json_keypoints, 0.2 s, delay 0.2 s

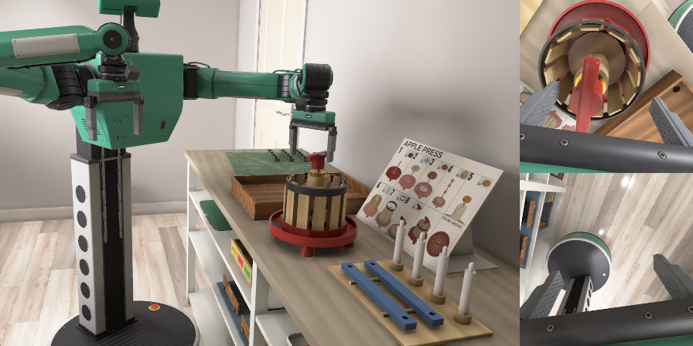R 462 -328 321, 0 0 -100, 0 -100 0, 110. L 710 122 250, 1 -1 -100, -100 -1 -1, 109. Base. Camera 1413 -971 530, -61 75 -26, 77 64 5
{"right": {"points": [462.7, -328.5, 441.2, 462.5, -263.4, 321.3, 462.5, -393.4, 321.1]}, "left": {"points": [708.1, 123.2, 369.8, 645.2, 121.8, 248.8, 774.6, 123.1, 250.7]}, "base": [0.0, 0.0, 0.000]}

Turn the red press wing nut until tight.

{"right": {"points": [463.3, -329.2, 440.8, 463.1, -264.0, 320.9, 463.1, -394.0, 320.7]}, "left": {"points": [680.7, 86.7, 369.5, 617.8, 81.4, 248.7, 746.9, 91.2, 250.4]}, "base": [0.1, 0.0, 0.000]}
